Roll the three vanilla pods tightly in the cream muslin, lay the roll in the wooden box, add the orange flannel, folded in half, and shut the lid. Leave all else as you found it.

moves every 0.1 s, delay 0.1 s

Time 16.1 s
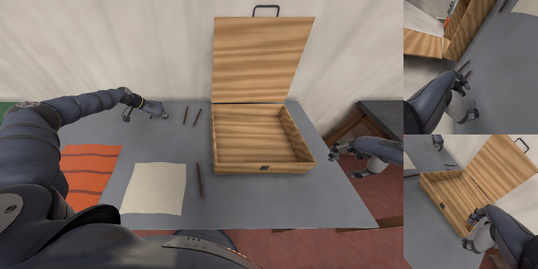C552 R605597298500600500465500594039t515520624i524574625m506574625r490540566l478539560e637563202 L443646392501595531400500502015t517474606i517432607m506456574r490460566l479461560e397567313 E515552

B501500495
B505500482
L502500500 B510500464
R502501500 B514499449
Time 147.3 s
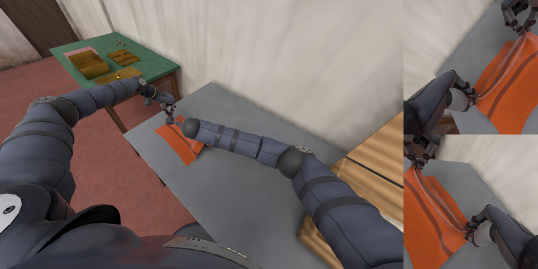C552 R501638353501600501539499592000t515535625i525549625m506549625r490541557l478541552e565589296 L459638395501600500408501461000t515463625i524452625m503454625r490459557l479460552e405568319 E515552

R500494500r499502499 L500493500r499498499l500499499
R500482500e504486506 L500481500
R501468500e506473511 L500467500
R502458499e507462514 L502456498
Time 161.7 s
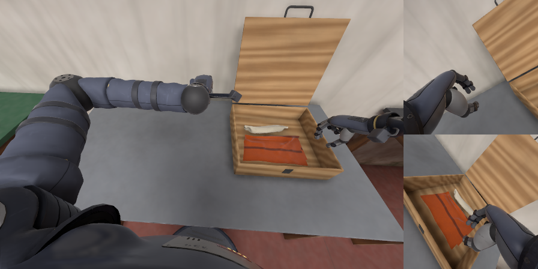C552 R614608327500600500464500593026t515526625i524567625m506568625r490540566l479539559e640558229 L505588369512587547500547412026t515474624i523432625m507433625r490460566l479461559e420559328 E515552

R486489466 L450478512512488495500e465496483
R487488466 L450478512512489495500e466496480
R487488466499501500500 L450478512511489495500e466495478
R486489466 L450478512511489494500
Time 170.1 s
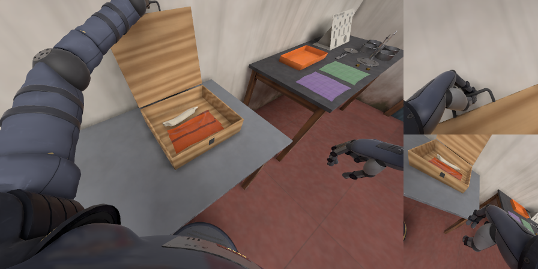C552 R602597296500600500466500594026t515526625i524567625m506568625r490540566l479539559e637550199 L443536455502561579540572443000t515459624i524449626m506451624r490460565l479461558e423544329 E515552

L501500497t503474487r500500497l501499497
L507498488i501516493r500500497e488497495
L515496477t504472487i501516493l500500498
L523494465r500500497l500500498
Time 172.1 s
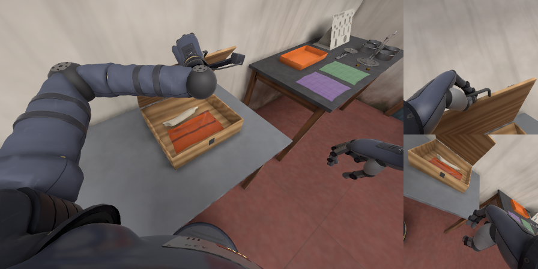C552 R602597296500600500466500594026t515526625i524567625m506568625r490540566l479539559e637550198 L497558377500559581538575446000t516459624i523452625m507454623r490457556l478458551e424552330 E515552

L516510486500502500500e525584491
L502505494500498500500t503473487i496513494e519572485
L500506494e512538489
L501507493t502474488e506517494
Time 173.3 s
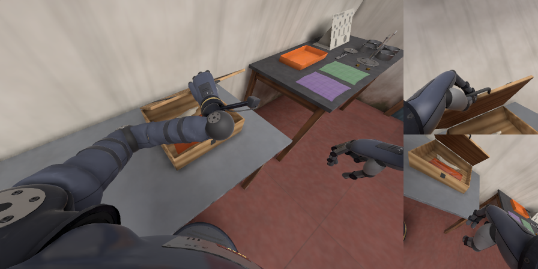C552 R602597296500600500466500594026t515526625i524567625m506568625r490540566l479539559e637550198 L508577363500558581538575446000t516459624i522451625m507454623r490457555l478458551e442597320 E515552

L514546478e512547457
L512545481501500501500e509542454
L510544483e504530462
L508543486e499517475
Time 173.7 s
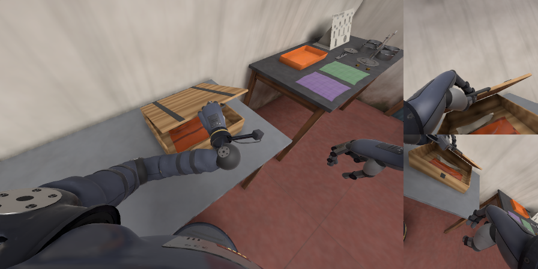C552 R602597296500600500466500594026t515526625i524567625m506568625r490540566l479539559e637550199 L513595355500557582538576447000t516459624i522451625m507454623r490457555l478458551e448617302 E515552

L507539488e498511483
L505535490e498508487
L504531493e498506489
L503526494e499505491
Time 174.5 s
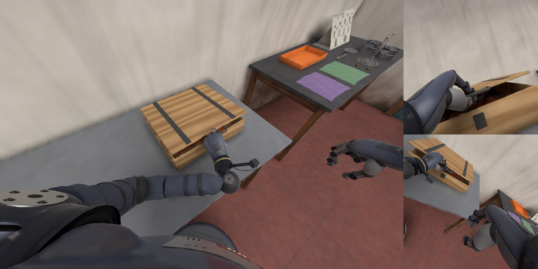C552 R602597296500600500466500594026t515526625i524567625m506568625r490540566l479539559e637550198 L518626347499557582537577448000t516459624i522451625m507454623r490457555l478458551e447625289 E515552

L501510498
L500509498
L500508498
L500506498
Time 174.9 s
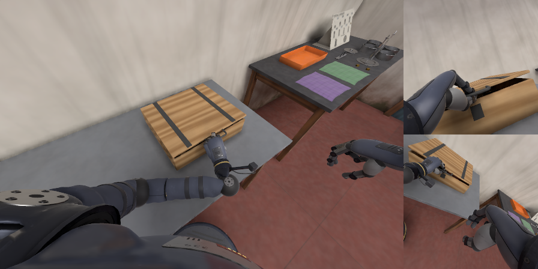C552 R602597296500600500466500594026t515526625i524567625m506568625r490540566l479539559e637550199 L518631347499557582537577448000t516459624i522451625m507454623r490457555l478458551e447626287 E515552

L500504499
L500503499
L500504499
L500504499
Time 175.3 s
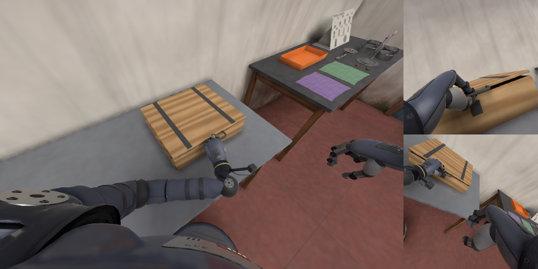C552 R602597296500600500466500594026t515526625i524567625m506568625r490540566l479539559e637550199 L518633347499557582537577448000t516459624i522451625m507454623r490457555l478458551e447627286 E515552

L500503499
L500503499
L500504499t501474488
L500504499
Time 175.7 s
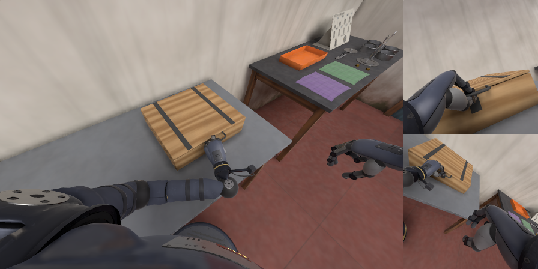C552 R602597296500600500466500594026t515526625i524567625m506568625r490540566l479539559e637550199 L518635347499557582537577448000t516459624i522451625m507454623r490457555l478458551e448627285 E515552

L500504499
Lt501475488
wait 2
L500500500500500500500
hold
L500500500
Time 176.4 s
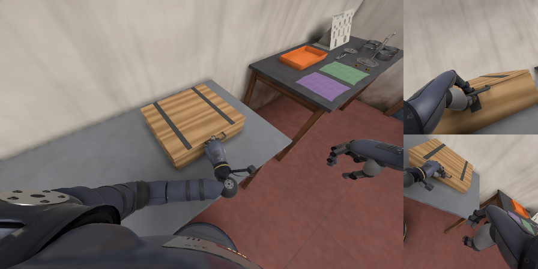C552 R602597296500600500466500594026t515526625i524567625m506568625r490540566l479539559e637550199 L519636347499557582538576448000t516458624i522451625m507454623r490457555l478458551e448627285 E515552

hold
L500499500
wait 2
Lt501476488i497515493
L500500500t501481490i498512494m497506496
Lt501494497i500503499m498501499
Lt501503500i500497501m500497501
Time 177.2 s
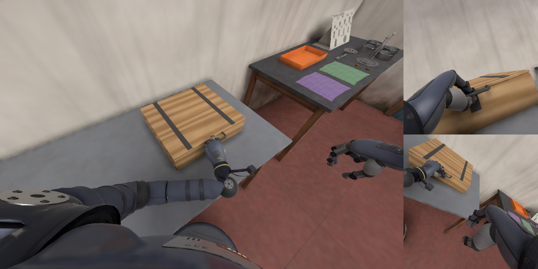C552 R602597296500600500466500594026t515526625i524567625m506568625r490540566l479539559e637550199 L518636347499556583538577448000t515457623i524452625m504454623r490457555l478458551e448627285 E515552

Lt501505500i499495501m503495501
Lt501506500i500494501m502495501
Lt500508500i500492500m501492501r500501502l500501501
Lt499512501i500486501m501484502r500503503l500500503
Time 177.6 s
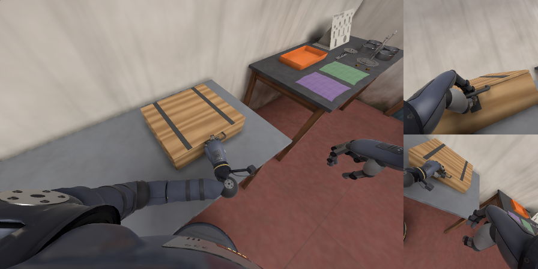C552 R602597296500600500466500594026t515526625i524567625m506568625r490540566l479539559e637550199 L519636347499557582538577448000t516463623i523446626m506450624r490457555l478458551e448627285 E515552

Lt499508501i500489500r500501505l500501503
Lm500488502r500501504l501502506
Li501498499m499490502r500500507
L498500501m499490502r500501506l500500503
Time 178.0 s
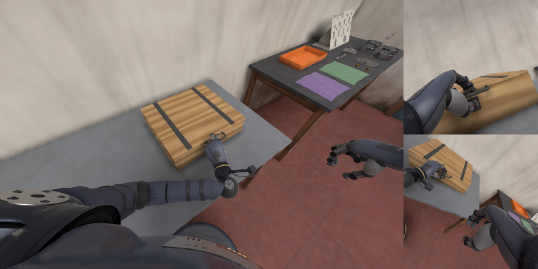C552 R602597296500600500466500594026t515526625i524567625m506568625r490540566l479539559e637550199 L519636347500557582537577448020t515472624i523434626m507439624r490459560l478460556e448627286 E515552

L498498495i500501499r500500506l500500502
L497495488500500501500m500492502r499500505l500500502
L498491484r500500502l501500501
L500487483m501502500r499500500l501500501
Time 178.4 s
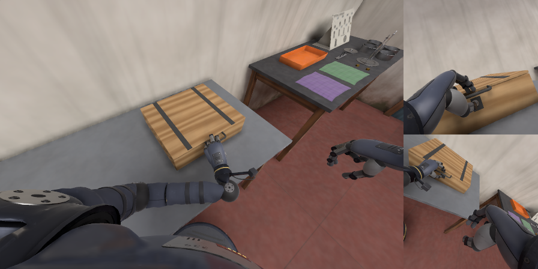C552 R602597296500600500466500594026t515526625i524567625m506568625r490540566l479539559e637550198 L518634343499557582537577447024t515472624i524435625m506430626r490460567l478461559e448628284 E515552

L501480483m500505499r500500499e501504489
L500472484e503505487
L500463486m500503500e506505488
L500457487e510505488
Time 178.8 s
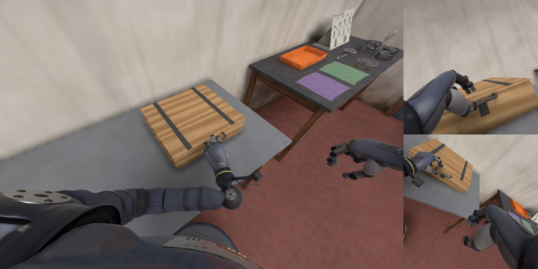C552 R602597296500600500466500594026t515526625i524567625m506568625r490540566l479539559e637550199 L518623336499557582537577447022t515472624i524435625m506434625r490460567l479461559e448629280 E515552

L500463490
L500474492
L500486496
hold
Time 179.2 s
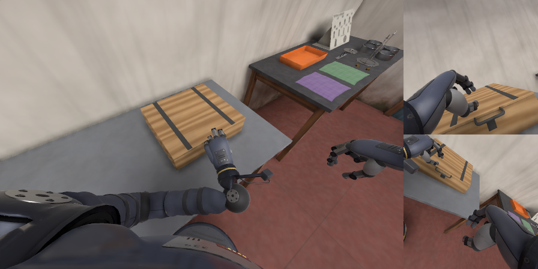C552 R602597296500600500466500594026t515526625i524567625m506568625r490540566l479539559e637550199 L519609331499557582537577447022t515472624i524435625m506435625r490460567l479461560e452630277 E515552

hold
hold
hold
hold
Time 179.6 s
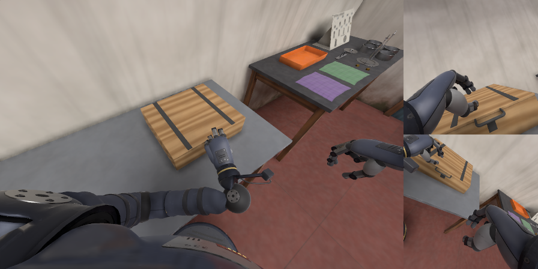C552 R602597296500600500466500594026t515526625i524567625m506568625r490540566l479539559e637550199 L519609331499557582537577448022t515472624i524435625m506435625r490460567l479461559e453630277 E515552

hold
hold
hold
hold
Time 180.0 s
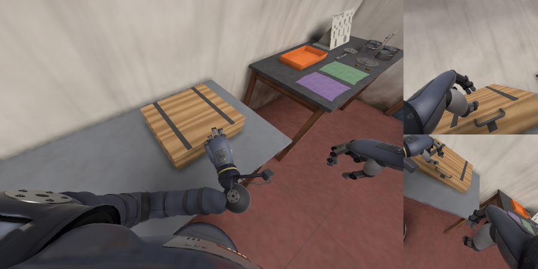C552 R602597296500600500466500594026t515526625i524567625m506568625r490540566l479539559e637550199 L519609331499557582537577448022t515472624i524435625m506435625r490460567l479461560e453630277 E515552

done
